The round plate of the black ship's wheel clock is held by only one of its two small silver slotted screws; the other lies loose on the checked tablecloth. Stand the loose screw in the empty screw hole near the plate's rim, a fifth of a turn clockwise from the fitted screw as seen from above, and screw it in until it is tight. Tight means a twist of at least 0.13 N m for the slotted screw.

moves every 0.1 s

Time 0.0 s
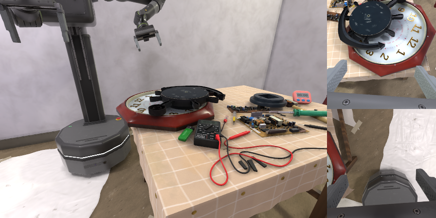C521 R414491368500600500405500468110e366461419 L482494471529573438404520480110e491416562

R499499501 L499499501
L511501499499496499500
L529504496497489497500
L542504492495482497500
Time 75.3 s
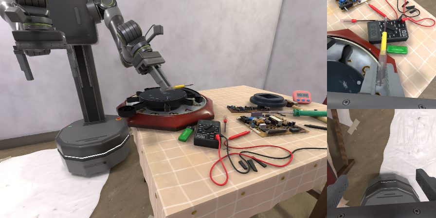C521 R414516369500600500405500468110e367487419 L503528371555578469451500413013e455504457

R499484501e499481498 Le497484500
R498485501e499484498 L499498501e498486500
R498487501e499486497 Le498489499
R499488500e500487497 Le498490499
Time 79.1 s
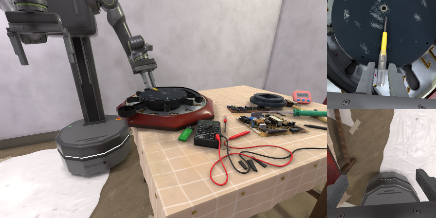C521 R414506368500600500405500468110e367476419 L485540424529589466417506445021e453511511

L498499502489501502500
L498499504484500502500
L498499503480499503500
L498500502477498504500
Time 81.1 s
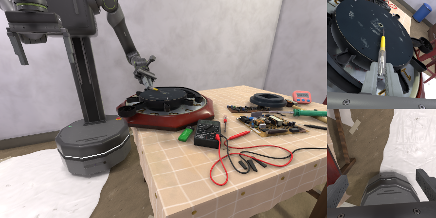C521 R414506368500600500405500468110e367476419 L483541426529545415425456451011e443508541

hold
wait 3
L500493500
L500485499501499501500
L502473495502498508500
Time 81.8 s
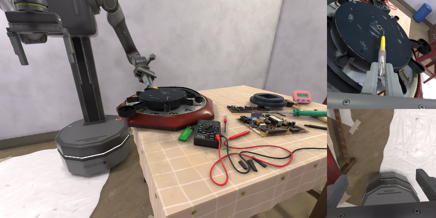C521 R414506368500600500405500468110e367476419 L483538426529546416426456450011e444508542

L504463491504496516500
L506465487506494522500
L506472485508493526500
L506478485509492527500
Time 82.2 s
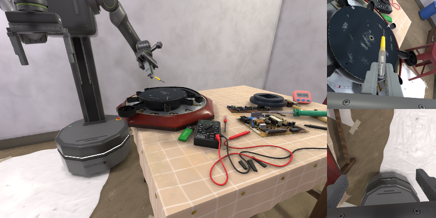C521 R414506368500600500405500468110e367476419 L486524421519559422447439441011e464502535

L507483485510490527500
L507486485511489526500
L506487485511489525500
L506489486512488524500
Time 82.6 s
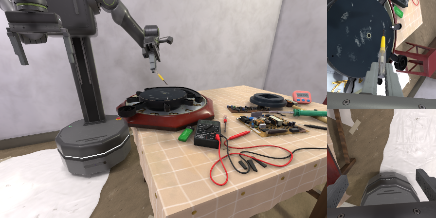C521 R414506368500600500405500468110e367476419 L489518414503574433485434426011e479494521

L506490486513488524500
L506491486513488523500
L507491486514487522500
L507492486516486521500
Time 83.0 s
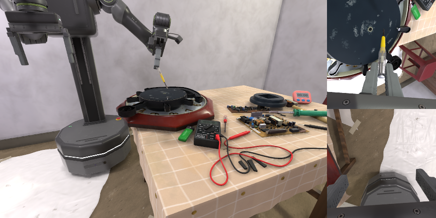C521 R414506368500600500405500468110e367476419 L493515407485584447522451416011e486489505

L506492486516486521500
L505494486517486520500
L506496487517486518500
L504498489514489514500
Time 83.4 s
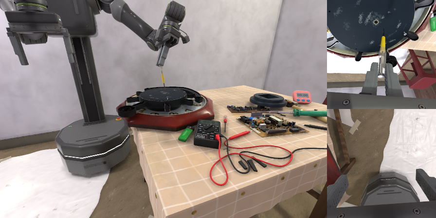C521 R414506368500600500405500468110e367476419 L496513401467587463552484416011e488484487

L503501493511492510500
L501504496507495505500
L500505498503497502500
L500503500501499501500
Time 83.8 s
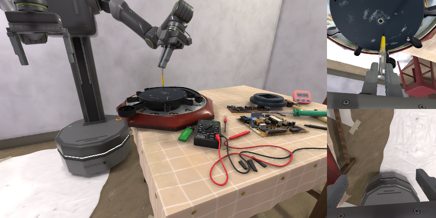C521 R414506368500600500405500468110e367476419 L497515399460587470560500420011e487482480

hold
hold
L499502501
L499504501
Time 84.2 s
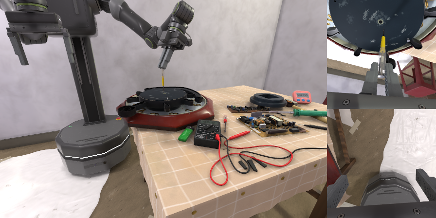C521 R414506368500600500405500468110e367476419 L498515399460586470560500420011e487482480

L499505500
L499504500
L499503501501500498500
L500503501503500495500
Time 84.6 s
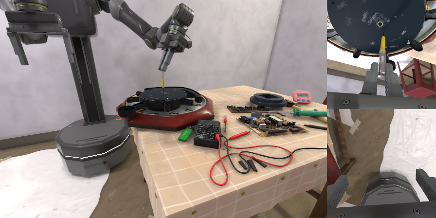C521 R414506369500600500405500468110e367476419 L498517398460587470560500420011e486482479

L500505502505500492500
L501507502507500490500
L501508502508499489500
L501510502509499488500
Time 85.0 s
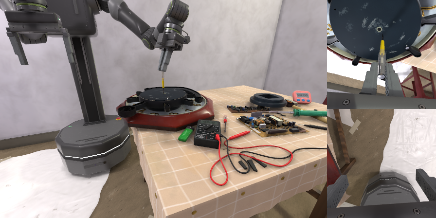C521 R413506369500600500405500468110e367476419 L498518398472593478560499420011e484483475

L501511503509500488500
L501512503509500488500
L501513503509499488500
L501512503508499488500
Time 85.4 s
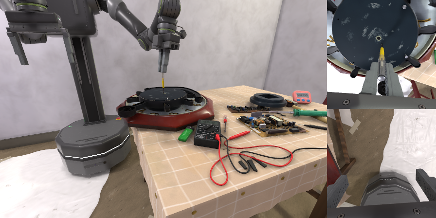C521 R413506369500600500405500468110e367476419 L498519399487599490560500420011e479485469

L501512503507500490509
L501512503506500492500
L500511503504500494500
L500510503502500496500
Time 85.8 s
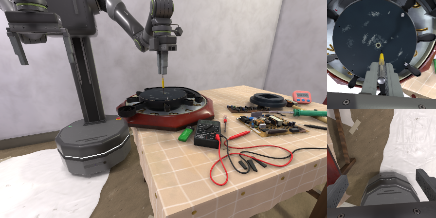C521 R414506368500600500405500468110e367476419 L499522399499600499560500420011e475486466

hold
hold
hold
hold
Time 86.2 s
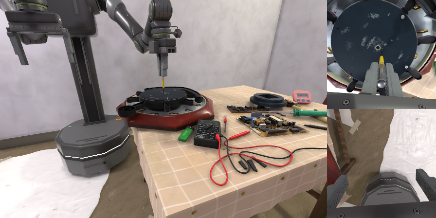C521 R414506368500600500405500468110e367476419 L499523399500600499560499420011e474487466

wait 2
L499499501501500500490
L499498501501498500500
L499493499500490500500
L500487497500479500500
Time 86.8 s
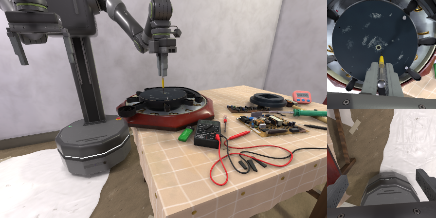C521 R414506368500600500405500468110e367476419 L499522399500600500565500424011e474487466

L500486495500467500500
L500490494500458500500
L500494493500455500500
L500495493500454500500
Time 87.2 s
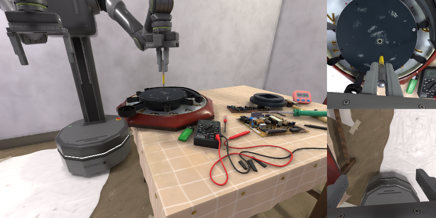C521 R414506368500600500405500468110e367476419 L500518396500600500596500473010e475484462

L501495493499453500500
L501497494500453500500
L501498493500453500500
L500498493500453499500
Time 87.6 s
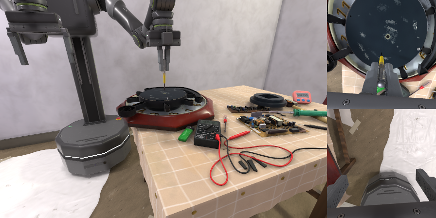C521 R414506368500600500405500468110e367476419 L501517393499600500590500543010e475481459

L500498493500453499500
L500498493499453500500
L500498493499454500500
L500499493500454500500
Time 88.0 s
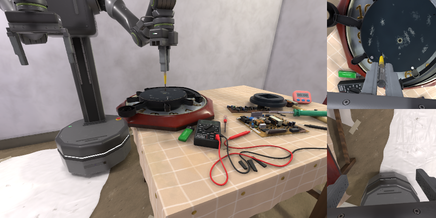C521 R414506368500600500405500468110e367476419 L501517390500600500540500592010e474479456

L500499493500453500500
L500499494500453500500
L501499494500453500500
L501499493499453499500
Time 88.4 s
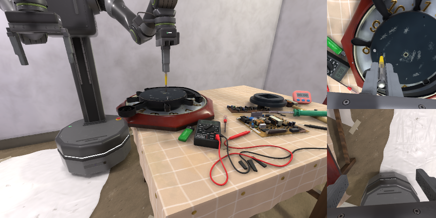C521 R414506368500600500405500468110e367476419 L502517386500600500470500595010e473476452

L500499493500453499500
L500499494500455500500
L500500495499465500500
L500501498499477500500
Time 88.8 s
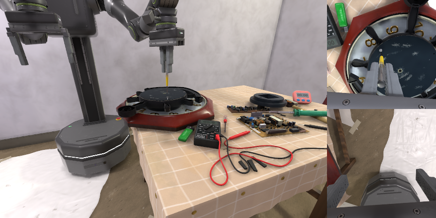C521 R414506368500600500405500468110e367476419 L503517383500600500419500558010e473474449

L499499500500489500500
hold
hold
L499499501
hold
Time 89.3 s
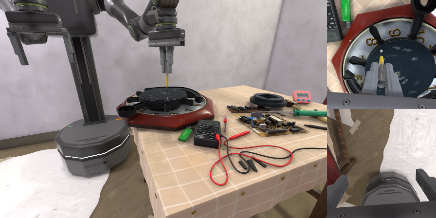C521 R414506368500600500405500468110e367476419 L503518383500600500413500550010e473473449

L499501501
L500502501
L500503501
L500502501500499499500
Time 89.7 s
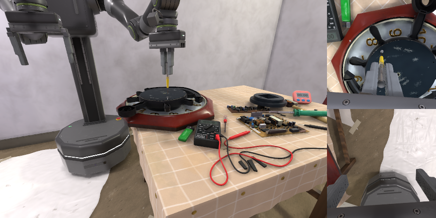C521 R414506368500600500405500468110e367476419 L503519383500600500413500550010e473474449

L499501501
L499501501500500500500
hold
hold
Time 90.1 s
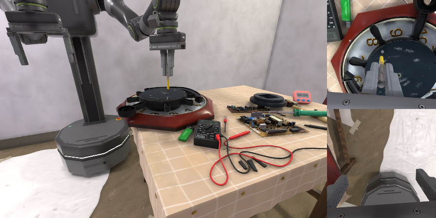C521 R414506368500600500405500468110e367476419 L504520383500600500413500550010e472474449

hold
hold
hold
L498498502
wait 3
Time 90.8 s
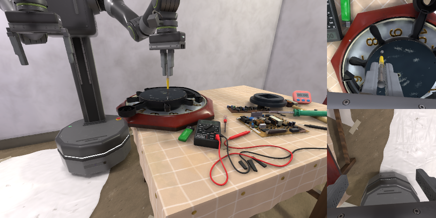C521 R414506368500600500405500468110e367476419 L503520383500600500413500550010e472474449

L499499501
L499500501
L499501501
hold
L498499501
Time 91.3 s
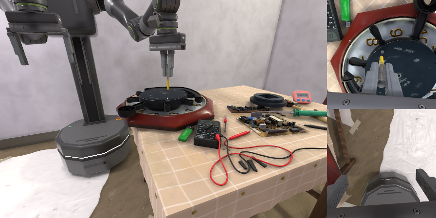C521 R414506368500600500405500468110e367476419 L503520383500600500413500550010e472474449

hold
L497499501
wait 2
L498499501
L497499501
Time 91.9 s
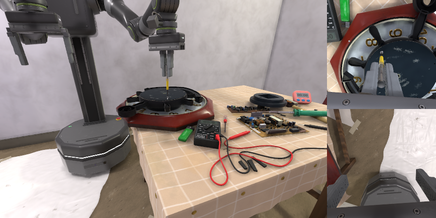C521 R414506368500600500405500468110e367476419 L503520383500600500413500550010e472474449

hold
L499500501
L500501501
hold
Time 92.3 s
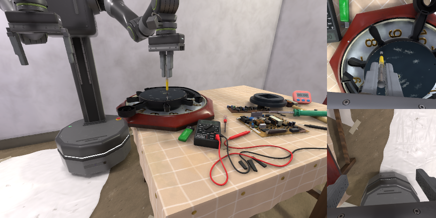C521 R414506368500600500405500468110e367476419 L503521383500600500413500550010e472474449

L500499502
hold
hold
L499500501500521500500
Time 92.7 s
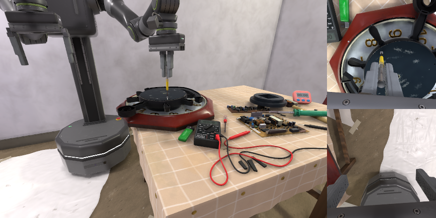C521 R414506368500600500405500468110e367476419 L503521383500600500413500550010e472474449

L498500500500543500500
L498500500500551499500
L498500501500552500500
L499500501500552500500
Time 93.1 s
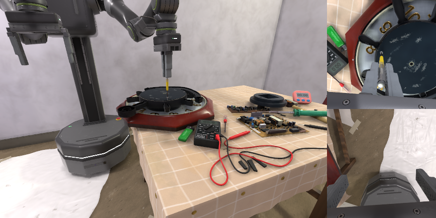C521 R414506368500600500405500468110e367476419 L503521383500600500466500594010e472474449

L499500501500552500500
L499500501500552500500
L499500501500552500500
L498500501500552500500
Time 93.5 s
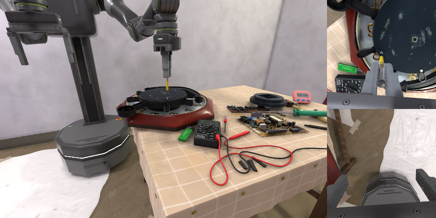C521 R414506368500600500405500468110e367476419 L503521383500600500543500591010e472474449

L498500501500552500500
L498500501500551500500
L499500502500551500500
L499500502500552499500
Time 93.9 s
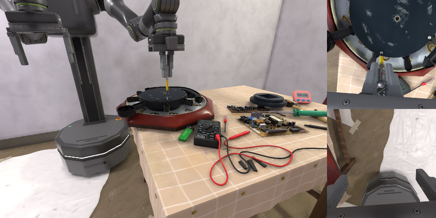C521 R414506368500600500405500468110e367476419 L503521383499600500594501535010e472474449

L499500501500552499500
L499500501500552499500
L499500501500552500500
L499500502500552500500
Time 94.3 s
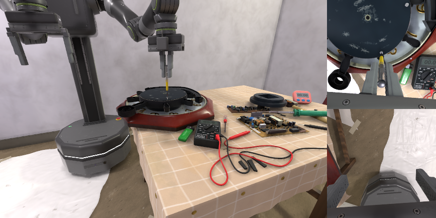C521 R414506368500600500405500468110e367476419 L503521382499600500591501458010e472474449

L499500502500551499500
L499500502500551499500
L499500501500552499500
L499500501500552500500
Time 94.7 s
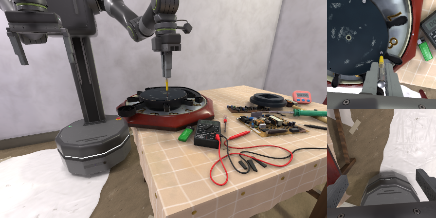C521 R414506368500600500405500468110e367476419 L503521383500600500535500406010e472474449

L499500501500551500500
L499500501500551499500
L499500501499552499500
L500500501499552500500
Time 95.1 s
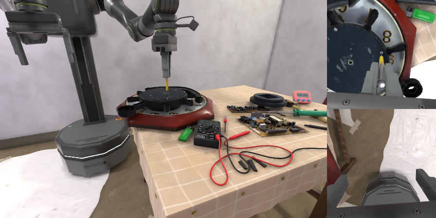C521 R414506368500600500405500468110e367476419 L503521383500600500459500409010e472474449

L500500501500549500500
L499499501500534499500
L499499501499516499500
L499499501499501499500
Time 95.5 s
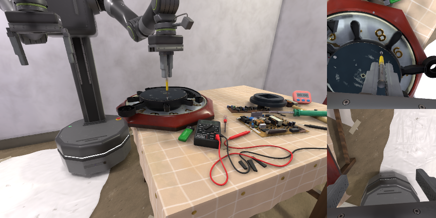C521 R414506368500600500405500468110e367476419 L503521383500600500420500441010e472474449

L499498500500492500500
L499495500500492500500
L499493501499495499500
L499493501499496499500
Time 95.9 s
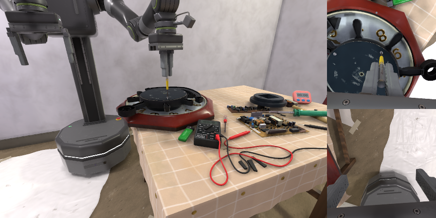C521 R414506368500600500405500468110e367476419 L503520383500600500425500433010e472474449

L499495501500493500500
L498496501500476500500
L498498501500458500500
L499499501500451500500
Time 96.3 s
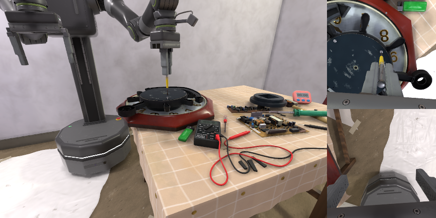C521 R414506368500600500405500468110e367476419 L503519383500600500454500411010e472474449

L499498501500450500500
L499498501500449500500
L499499501500449500500
L499499501500449500500
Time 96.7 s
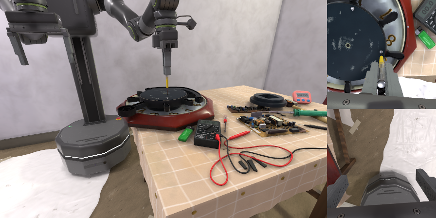C521 R414506368500600500405500468110e367476419 L503519383500600500529500404010e472474449

L498499501500449500500
L498498501500449500500
L498498501500450500500
L499499501500450500500
